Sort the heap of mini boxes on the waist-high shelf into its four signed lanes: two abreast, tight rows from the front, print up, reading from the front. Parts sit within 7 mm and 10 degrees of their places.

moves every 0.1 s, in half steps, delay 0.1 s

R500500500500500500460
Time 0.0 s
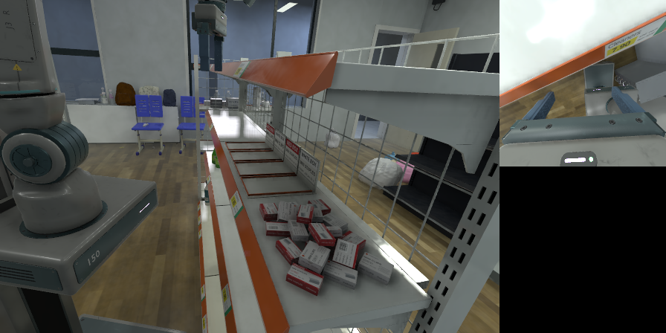C522 R477502412501600500486500401110e398450372

R496500498500500500460
R489500497500500500460
R475500491500502500473
R461498485500506497500
R467496465502520493500
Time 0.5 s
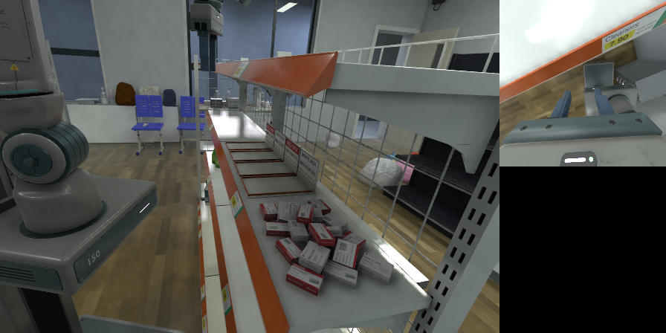C522 R474502411501600500485500401045e396450371

R488492445505540487500
R509490420507564482500
R518488400513582476500
R519484387518590472500
R521482383523594472500
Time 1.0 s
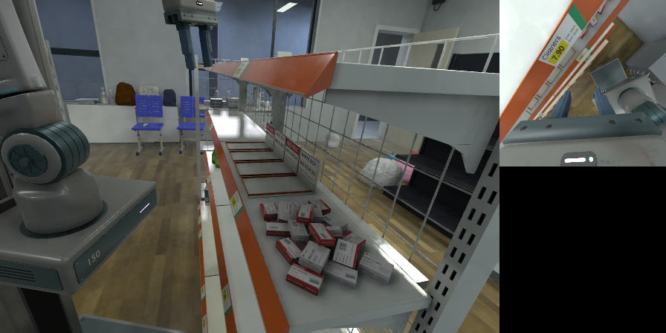C522 R473500392517599503440513421045e380451369

R522484382527594474500
R522484382533592474500
R521482380539590474500
R521482380543588475500
R522482382549586476500
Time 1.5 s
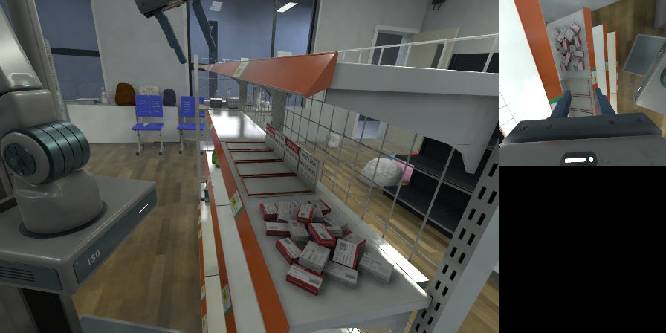C522 R478496362543590507410543496045e368455374

R522482382551582476500
R521480380557580476500
R521480380561576477500
R521480383566572479500
R518482386567568480500
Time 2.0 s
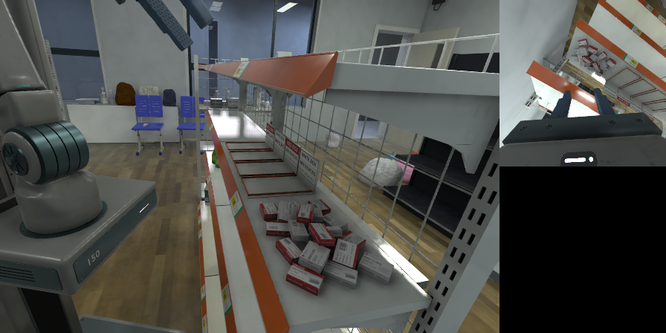C522 R483491331566574509446539574045e371454376

R515482397563558482500
R513486415551544484500
R510490444537530489500
R505494468521518493500
R503496486510508496500
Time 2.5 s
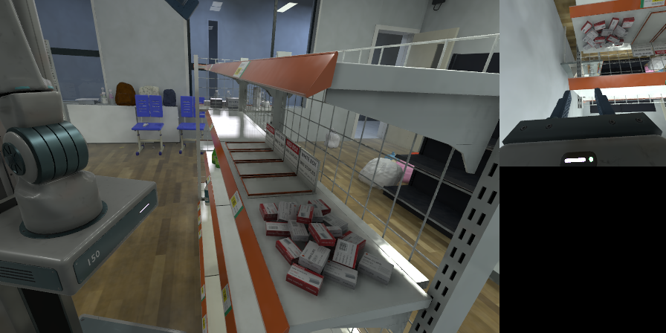C522 R486487310579560511485502599045e383451371

hold
hold
hold
hold
hold
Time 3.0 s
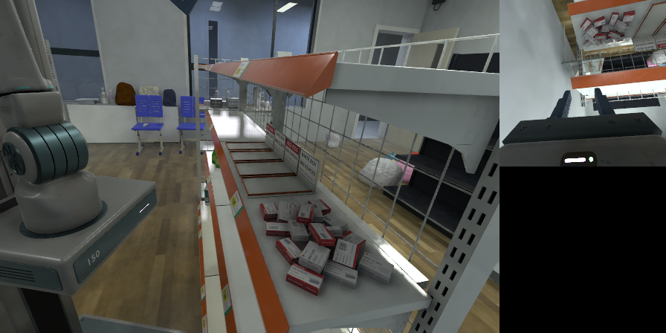C522 R486487309580559510487500599045e384451371

hold
R500504500
R499512499e496514498
R499522499e496526498
R500530500e497534500
R501538501e500538500
R501546501e500542500
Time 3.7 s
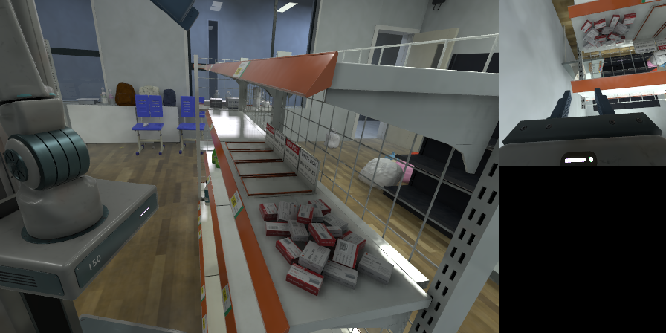C522 R486491308580559510487500599045e383455370

R500554500e500544500
R500554500e500544500
R500548500e500544500
R500542500e500544500
R500542500e500544500
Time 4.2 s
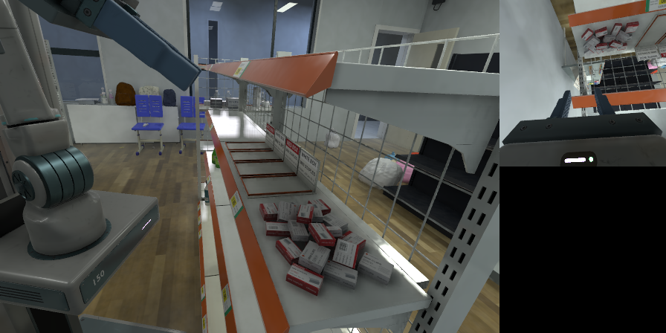C522 R486504309580559510487500599045e384466370

R500544500e500544500
R500546500e500544500
R500542500e500544500
R500544500e500544500
R500542500e500544500
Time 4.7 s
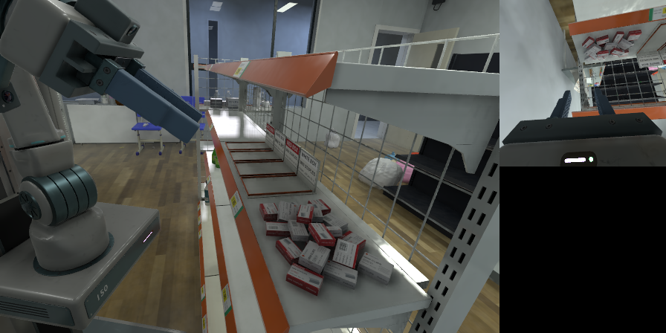C522 R486515308580559510487500599045e384477370

R500546500e500544500
R500544500e500544500
R500542500e499544501
R500542500e499544501
R500542500e500544500
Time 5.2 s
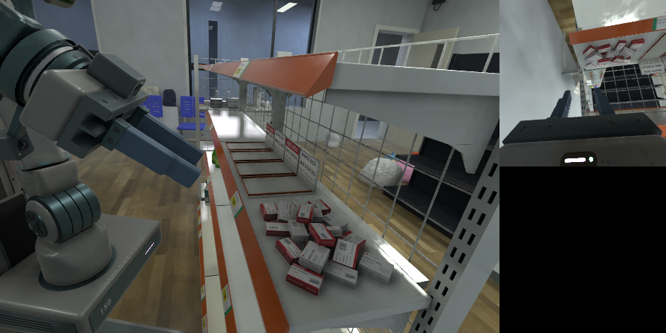C522 R486526308580559510487500599045e384489370

R500544500e500544500
R500544500e500544500
R500546500e500544500
R500544500e500544500
R500544500e500544500
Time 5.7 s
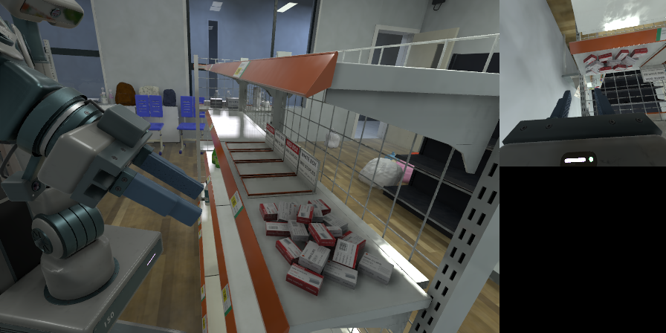C522 R486538309580559510487500599045e383500370

R500542500e500544500
R500542500e500544500
R500544500e500544500
R500544500e500544500
R500542500e500544500
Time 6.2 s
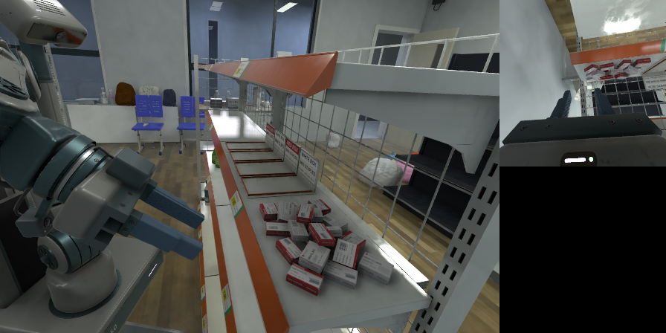C522 R486550309580559510487500599045e383514370

R500540500e499544501
R500536500e499544501
R500528500e499540501
R500520500e500528500
hold
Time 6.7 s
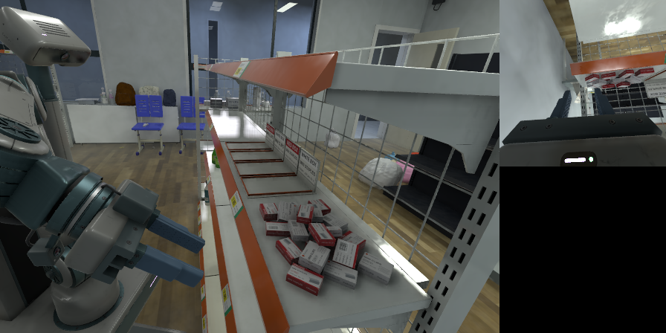C522 R486559309580559510487500599045e383522370

hold
hold
hold
hold
B500500502
B503500511
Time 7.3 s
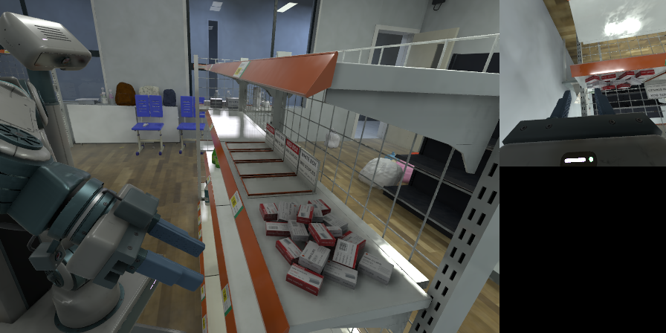C522 R486560309580559510487500599045e383524370

B508500527
R501502501 B514501546
B518501560
B521501568
R501500501 B522501569
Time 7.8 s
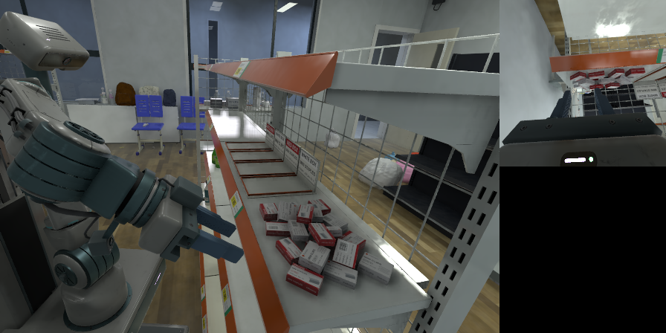C522 R500560323578559521474500597045e388524370

B521501567
B518501559
B513501545
B508500527
R499500499 B504500509
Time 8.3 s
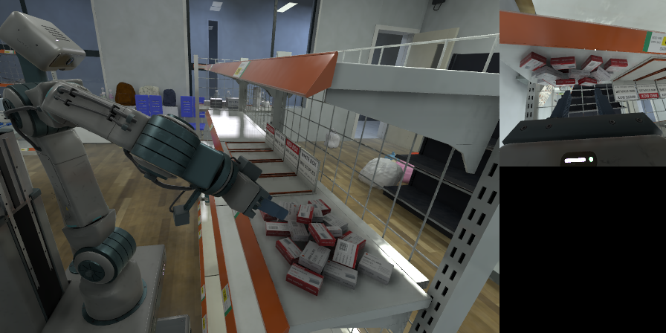C522 R516560348572559537455500589045e398524371

R499500496 B504500499
B505500498
hold
hold
hold
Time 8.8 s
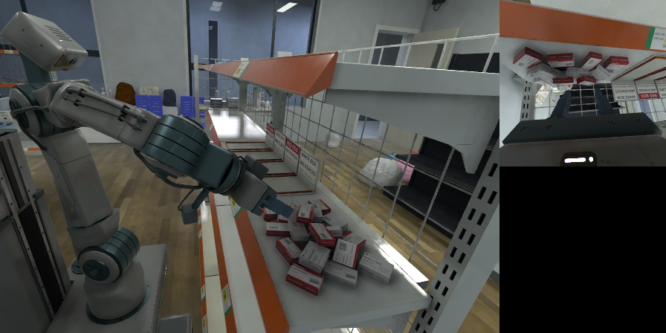C522 R518560348572559537454500589045e400524372

hold
hold
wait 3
R503502503497496503497
R510504507493490504500
R526508519484474510500
